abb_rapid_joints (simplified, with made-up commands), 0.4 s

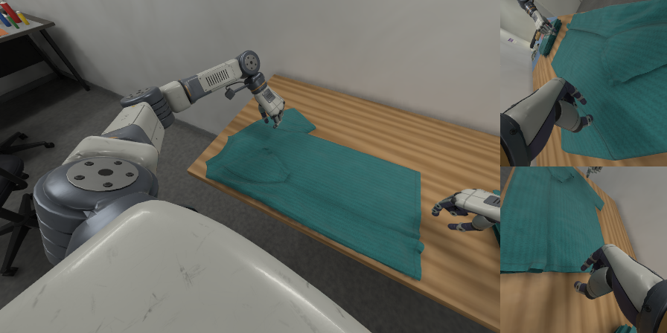R joints 49 50 -45 91 87 -71 -45, 572 -248 71, 6 -3 -100, 34 94 0, 14, tips 15 26 124, 15 68 126, 7 44 74, -10 40 66, -21 39 60. L joints 57 54 -54 74 104 -77 -88, 592 333 70, 23 1 -97, 7 100 2, 14, tips 15 -26 124, 15 -67 125, 6 -43 74, -10 -40 66, -22 -39 60. Torso joints 658. Base. Head 39 54. Camera 107 46 560, 46 37 -81, 63 -78 0
T_ROB_R: MoveAbsJ [48.6,50.3,-44.9,90.6,87.4,-70.7,-45.2], v10, fine, tool0;
T_ROB_R: g_MoveTo 14.4;
T_ROB_R: Set_thumb [14.9,26.2,124.4];
T_ROB_R: Set_index [15.1,67.6,125.6];
T_ROB_R: Set_middle [6.7,43.6,74.0];
T_ROB_R: Set_ring [-9.6,39.7,65.7];
T_ROB_R: Set_little [-21.3,38.7,59.8];
T_ROB_L: MoveAbsJ [57.5,54.4,-53.9,74.4,104.2,-76.7,-88.3], v10, fine, tool0;
T_ROB_L: g_MoveTo 13.6;
T_ROB_L: Set_thumb [14.9,-26.5,124.5];
T_ROB_L: Set_index [15.2,-66.9,125.3];
T_ROB_L: Set_middle [6.3,-43.4,74.2];
T_ROB_L: Set_ring [-9.6,-40.2,66.2];
T_ROB_L: Set_little [-21.5,-38.9,60.0];
Set_torso [658.4];
Set_base [0.0,0.0,0.0];
Set_head [38.8,54.3];

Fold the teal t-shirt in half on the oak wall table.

T_ROB_R: MoveAbsJ [55.1,39.4,-47.4,77.2,79.9,-68.9,-44.0], v200, fine, tool0;
T_ROB_R: Set_thumb [15.2,26.3,124.8];
T_ROB_R: Set_index [15.0,67.6,125.6];
T_ROB_R: Set_middle [6.7,43.7,74.2];
T_ROB_R: Set_ring [-9.6,39.9,65.1];
T_ROB_R: Set_little [-21.2,38.6,59.8];
T_ROB_L: MoveAbsJ [59.9,47.6,-53.3,65.2,97.0,-67.7,-84.0], v200, fine, tool0;
T_ROB_L: g_MoveTo 14.1;
T_ROB_L: Set_thumb [15.4,-25.8,124.9];
T_ROB_L: Set_index [15.2,-67.7,125.7];
T_ROB_L: Set_middle [5.4,-43.3,74.2];
T_ROB_L: Set_ring [-9.7,-40.0,66.7];
T_ROB_L: Set_little [-21.3,-38.9,60.2];
Set_base [0.0,0.1,0.0];
